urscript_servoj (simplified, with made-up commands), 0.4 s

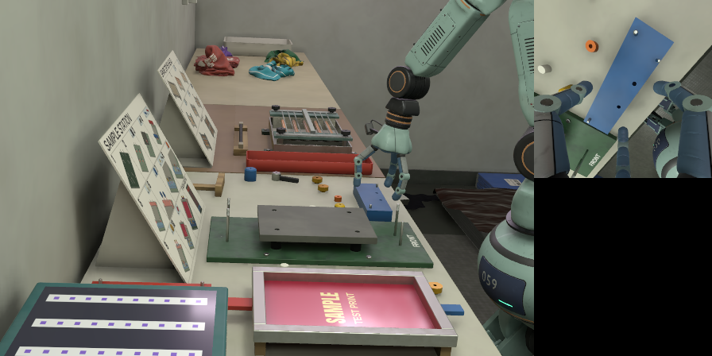R joints 54 2 137 28 30 124, 202 -258 56, 15 -5 -99, -92 35 -16, 96, tips 0 -56 147, 48 28 146, -48 28 147. Torso joints 208. Base. Camera 1067 1098 561, -37 -88 -30, -93 37 5
servoj([0.9384, 0.0288, 2.3991, 0.4870, 0.5235, 2.1680])
rq_move(83)
set_thumb([0.000, -0.056, 0.147])
set_index([0.048, 0.028, 0.146])
set_middle([-0.048, 0.028, 0.147])
set_torso([0.208])
set_base([0.000, 0.000, 0.0000])

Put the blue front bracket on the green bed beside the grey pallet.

servoj([0.9427, 0.0577, 2.4044, 0.5324, 0.4902, 2.1053])
set_thumb([0.000, -0.056, 0.146])
set_index([0.049, 0.028, 0.146])
set_middle([-0.049, 0.028, 0.147])
